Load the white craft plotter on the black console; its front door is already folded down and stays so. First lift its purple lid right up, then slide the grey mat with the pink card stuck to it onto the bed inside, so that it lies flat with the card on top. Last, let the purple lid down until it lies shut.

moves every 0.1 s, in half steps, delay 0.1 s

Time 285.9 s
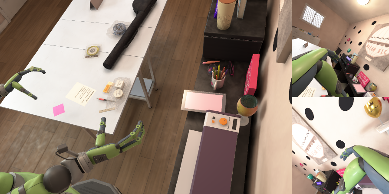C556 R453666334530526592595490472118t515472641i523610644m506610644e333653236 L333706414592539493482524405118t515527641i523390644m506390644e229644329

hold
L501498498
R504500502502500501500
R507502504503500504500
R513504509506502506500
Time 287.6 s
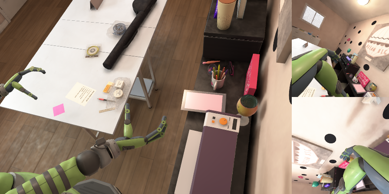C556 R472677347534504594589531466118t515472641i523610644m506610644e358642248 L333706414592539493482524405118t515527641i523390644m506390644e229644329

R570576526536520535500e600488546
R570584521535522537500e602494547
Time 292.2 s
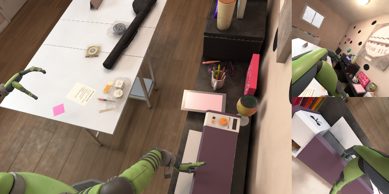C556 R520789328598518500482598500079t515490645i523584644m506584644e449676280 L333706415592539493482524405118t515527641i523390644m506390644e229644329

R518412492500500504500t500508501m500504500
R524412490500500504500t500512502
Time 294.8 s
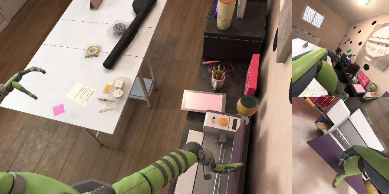C556 R554755318595532501468595500045t515511646i523573644m506569644e443669271 L333706415592539493482524405118t515527641i523390644m506390644e229644329

R444536568499480497500t500501500i501500500
R430540581501478498500t500504501i500498500m500498500e500500516
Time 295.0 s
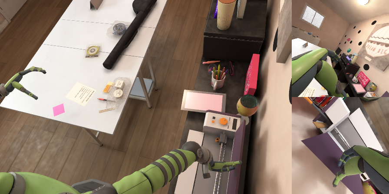C556 R553758321595532504468595498041t515514646i523571644m506568644e443669272 L333706414592539493482524405118t515527641i523390644m506390644e229644329

R424546588500476500500t500501500m500499500 L496498498
R424548588500476500500t500502500
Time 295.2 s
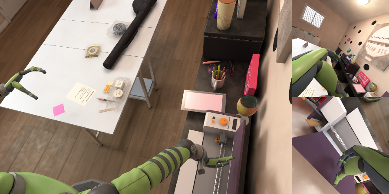C556 R547761328595531510469595496039t515515647i523571644m506567644e443668274 L333706415592539493482524405118t515527641i523390644m506390644e229644329

R424548591500476500500t500498499i500498500m500501500
R425546589500476500500t500499500
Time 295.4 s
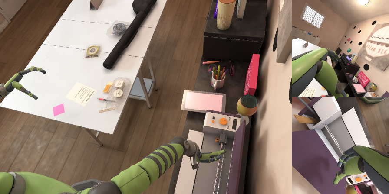C556 R541766337593531517470595494037t515516647i523569644m506567644e443669276 L333706415592539493482524405118t515527641i523390644m506390644e229644329

R424546591501476503500
R425548589499476502500
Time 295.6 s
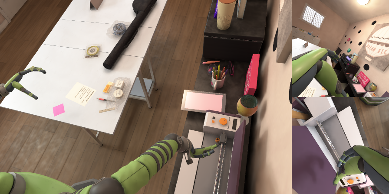C556 R536769343592531522470595492037t515515646i523568644m506567644e444670279 L333706415592539493482524405118t515527641i523390644m506390644e229644329

R429550591500476500500
R433552591500476500500
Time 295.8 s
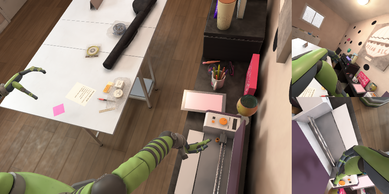C556 R528774354590532530470595490038t515515647i523567644m506568644e445671282 L333706414592539493482524405118t515527641i523390644m506390644e229644329

R439554594500476500500e529544538 L496500498
R442554596500476500500
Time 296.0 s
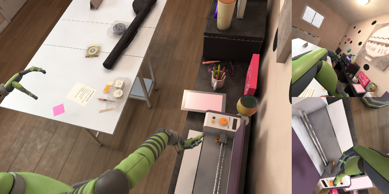C556 R522779362588531537471595487038t515515647i523567644m506568644e447674285 L333706414592539493482524405118t515527641i523390644m506390644e229644329

R447556599500476500500
R449556600500476500500 L496498498
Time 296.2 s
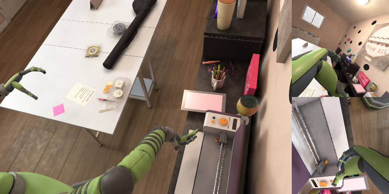C556 R517784371585532543472595485038t515515647i523567644m506568644e450678289 L333706414592539493482524405118t515527641i523390644m506390644e229644329

R452558599501478503500
R452558599502478501500
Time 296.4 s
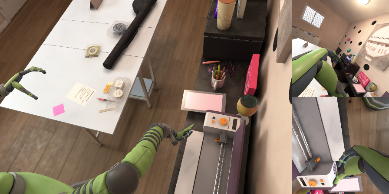C556 R512789380581532549473595483038t515515647i523567644m506568644e452683293 L333706414592539493482524405118t515527641i523390644m506390644e229644329

R453558597500476500500
R454558595500476500500
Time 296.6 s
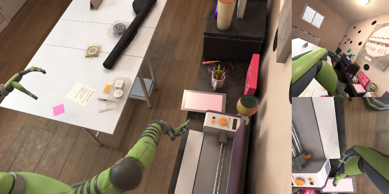C556 R508794389578532554473595482038t515515647i523567644m506568644e454688298 L333706414592539493482524405118t515527641i523390644m506390644e229644329

R462562589500478500500
R469564579500480500500
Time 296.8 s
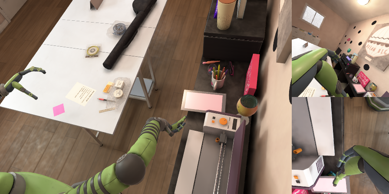C556 R505798396575532558475595480038t515515647i523567644m506568644e455694304 L333706414592539493482524405118t515527641i523390644m506390644e229644329

R480564564500482500500
R489558546500486500500e511562531
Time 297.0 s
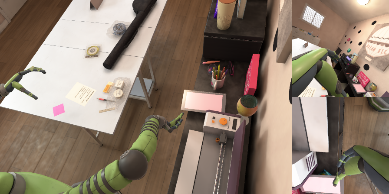C556 R501806406570532564476595478038t515515647i523567644m506568644e456700309 L333706414592539493482524405118t515527641i523390644m506390644e229644329

R493544530500490500500
R498530517500492500500
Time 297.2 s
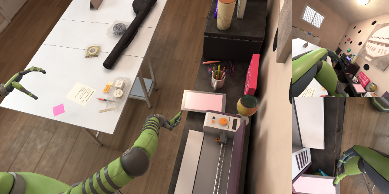C556 R500811411567533567477595477038t515515647i523567644m506568644e457705312 L333706415592539493482524405118t515527641i523390644m506390644e229644329

R498514508
R499506502
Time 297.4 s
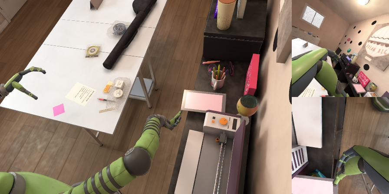C556 R499814413565533568478595476038t515515647i523567644m506568644e458709314 L333706414592539493482524405118t515527641i523390644m506390644e229644329

hold
hold
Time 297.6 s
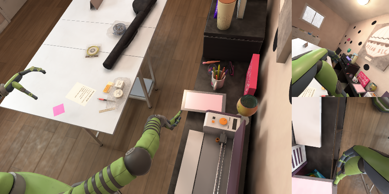C556 R499815414564533569478595476038t515515647i523567644m506568644e458709314 L333706414592539493482524405118t515527641i523390644m506390644e229644329

hold
R503496504t500505500i500496500m500495500
R508496511
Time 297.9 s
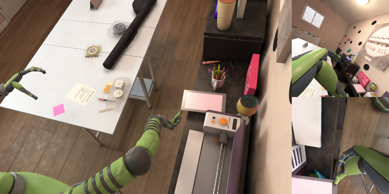C556 R499816414564533569478595476038t515515647i523567644m506568644e458710314 L333706414592539493482524405118t515527641i523390644m506390644e229644329

R516498522i500496500m500495500
R523498530t500505500i500496500m500495500
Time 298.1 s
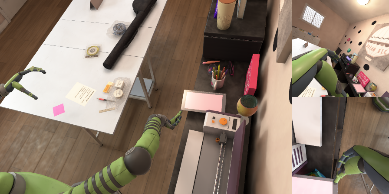C556 R500815415564533569478595476030t515519647i523564644m506563644e458710314 L333706414592539493482524405118t515527641i523390644m506390644e229644329

R530498537t500505500i500496500m500495500
R532496537t500505500i500496500m500495500
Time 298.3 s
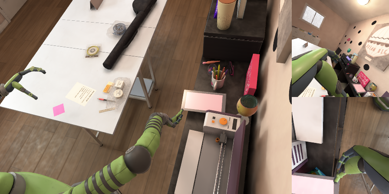C556 R503816418564533569478594476025t515521647i523562644m506560644e457711316 L333706414592539493482524405118t515527641i523390644m506390644e229644329

R531498535t500504500i500496500m500495500
R529498531t500504500i500496500m500495500
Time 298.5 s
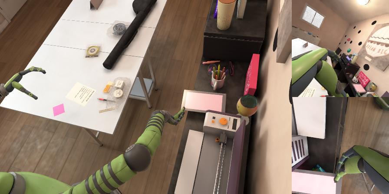C556 R506816421564533569478594476019t515524647i523559644m506557644e457713318 L333706414592539493482524405118t515527641i523390644m506390644e229644329

R521496525t500504499i500495500m500495499
R514496516t500504499i500495500m500495499
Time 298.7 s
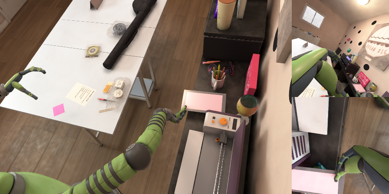C556 R508816424564533569478594476014t515526647i523556644m506554644e457716320 L333706414592539493482524405118t515527641i523390644m506390644e229644329

Rt500498500i500495500m500495500
Ri500495500m500496500
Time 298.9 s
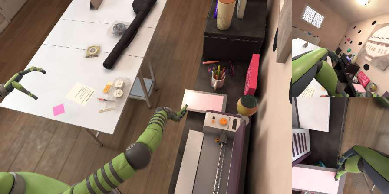C556 R510815425564533569478595476007t515530646i523553644m506551643e456717321 L333706414592539493482524405118t515527641i523390644m506390644e229644329

Ri500495500m500496500
Rt500499500i500495500m500496500
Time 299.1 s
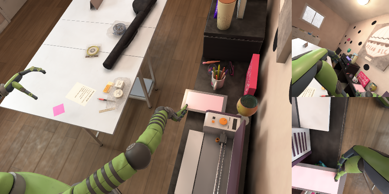C556 R510815425564533569478594476008t515526646i523550644m506548643e456718321 L333706414592539493482524405118t515527641i523390644m506390644e229644329

Ri500498500m501500500
Rt500514500i498494497m500497498
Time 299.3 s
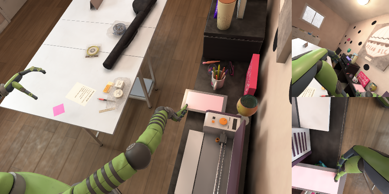C556 R510815425564533569478595476006t515525646i523547644m506546644e456718321 L333706414592539493482524405118t515527641i523390644m506390644e229644329

R498492499t501527498i497488493m500494496
R497486501t502536495i496482490m499490495
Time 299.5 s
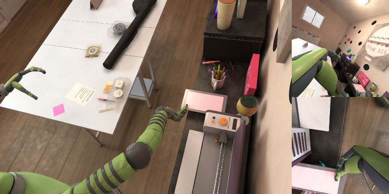C556 R510816425564533569478595476001t515530647i522546643m506546643e456718321 L333706414592539493482524405118t515527641i523390644m506390644e229644329

R496476500m499489494
R493472501t503532494i496481490m499488494
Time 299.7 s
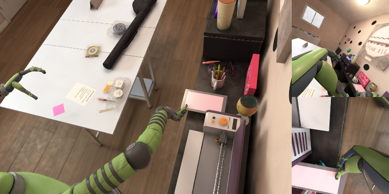C556 R510814426564533569478594476000t514533647i521546643m506546643e456717321 L333706414592539493482524405118t515527641i523390644m506390644e229644329

R493472501i498480489
R496476500
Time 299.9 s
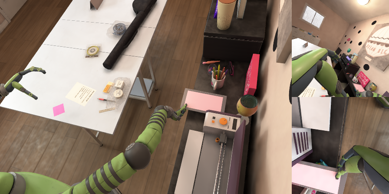C556 R509812426564533569478594476000t514533647i523546643m506546643e456716321 L333706414592539493482524405118t515527641i523390644m506390644e229644329

R496484500i494482490m499487493
hold
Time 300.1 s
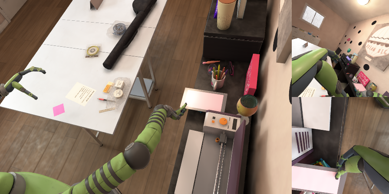C556 R509810426564533569478594476000t515533647i524545643m507546643e456714321 L333706414592539493482524405118t515527641i523390644m506390644e229644329

hold
Ri491487492
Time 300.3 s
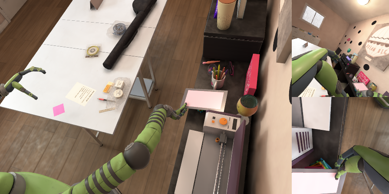C556 R509810426564533569478594476000t515532647i527542642m508547644e456714321 L333706414592539493482524405118t515527641i523390644m506390644e229644329

hold
Rt504533494i493485491
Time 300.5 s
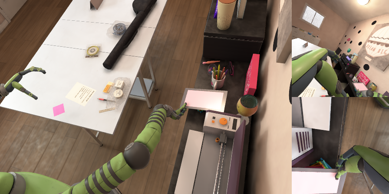C556 R509810426564533569478594476000t513533646i522545643m508546644e456714321 L333706414592539493482524405118t515527641i523390644m506390644e229644329

Rt506531495i499480489
hold
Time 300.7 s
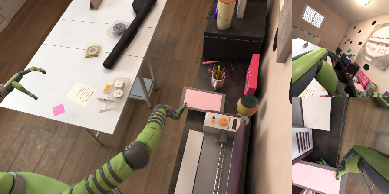C556 R509810426564533569478594476000t512533646i516546643m506545643e456714321 L333706414592539493482524405118t515527641i523390644m506390644e229644329

hold
hold
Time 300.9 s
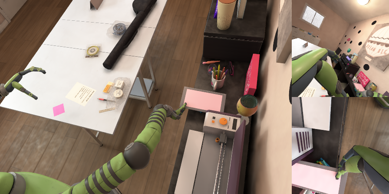C556 R509810426564533569478594476000t514533646i519546643m507545643e456714321 L333706414592539493482524405118t515527641i523390644m506390644e229644329

hold
hold
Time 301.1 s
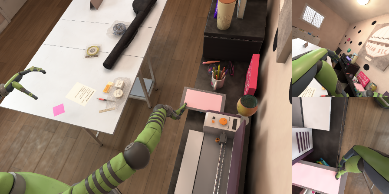C556 R509810426564533569478594476000t514533646i519546643m507545643e456714321 L333706414592539493482524405118t515527641i523390644m506390644e229644329

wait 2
R489496503
R476494510499502497500
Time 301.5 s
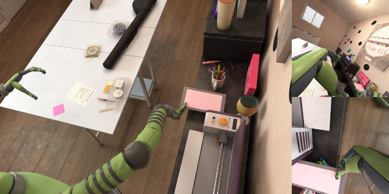C556 R509810426564533569478594476000t514533646i519546643m507545643e456714321 L333706414592539493482524405118t515527641i523390644m506390644e229644329

R454492523
R434492535497504496500
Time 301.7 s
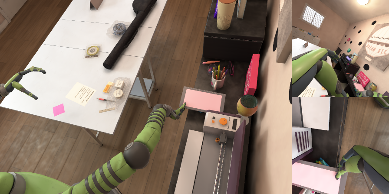C556 R507810427565533569478594476000t514533646i519546643m507545643e455713321 L333706414592539493482524405118t515527641i523390644m506390644e229644329

R410490550496504495500
R396488556494506494500
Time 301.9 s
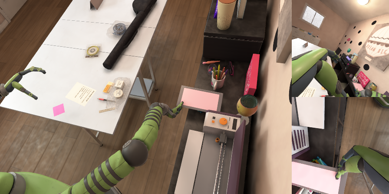C556 R503809429565533568479595475000t514533646i519546643m507545643e453713324 L333706414592539493482524405118t515527641i523390644m506390644e229644329

R389488556494508494500
R388488549494512494500
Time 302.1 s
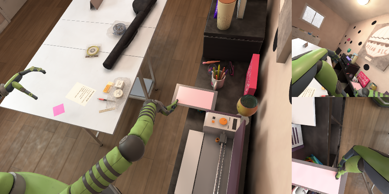C556 R497809433566533567479594474000t514533646i519546643m507545643e450712329 L333706414592539493482524405118t515527641i523390644m506390644e229644329

R397490531496516495500
R408492512496524498500i499481490m498487492e459500546
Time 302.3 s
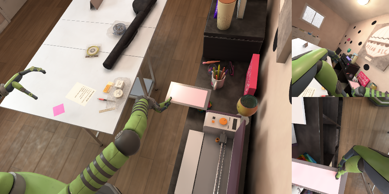C556 R487808438569533565480594473000t514533646i519546643m507545643e445711335 L333706415592539493482524405118t515527641i523390644m506390644e229644329

R422496486496532498500
R433498469498538499500
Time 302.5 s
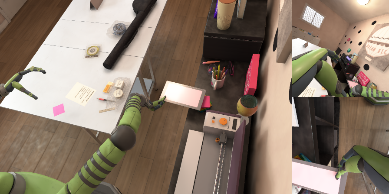C556 R478807440572533561480594473000t514533646i519546643m507545643e442711339 L333706415592539493482524405118t515527641i523390644m506390644e229644329

R445498455498542499500i500480489
R457500448500544500500
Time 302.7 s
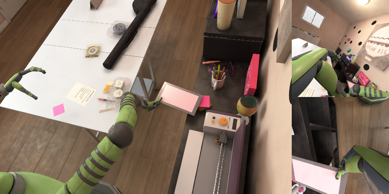C556 R472807439578534553477594474000t514533646i518546643m506545643e439710342 L333706414592539493482524405118t515527641i523390644m506390644e229644329

R472500447500544500500
R483502446501546498500t503532495i496483491
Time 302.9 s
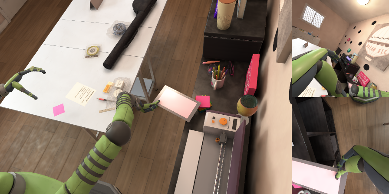C556 R467808433585534540473594478000t515533646i522546643m507545643e437710344 L333706414592539493482524405118t515527641i523390644m506390644e229644329

R498502444501546498500
R505502444500546500500
